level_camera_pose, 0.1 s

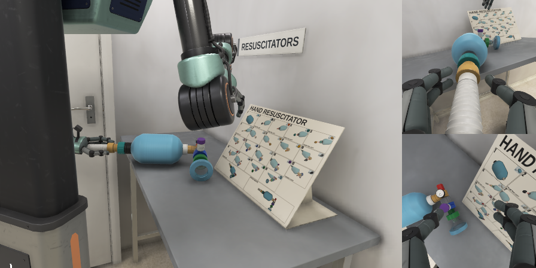R 90 140 882, 15 88 45, 95 0 -32, 88, tips 0 -54 146, 12 52 146, -12 52 147. L -368 334 978, 99 13 9, 7 19 -98, 56, tips 0 37 145, 12 -36 146, -12 -36 146. Base. Camera 396, 1 25 97, 100 -4 0
R523535471515588545595500468088t500500500i500500500m500500500 L408583494599513509507519402056t500500500i500500500m500500500 B500500500

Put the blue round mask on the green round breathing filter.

R523535471515588545595500468089 L408583495599512509507519402065t500503500i500495500m500495500
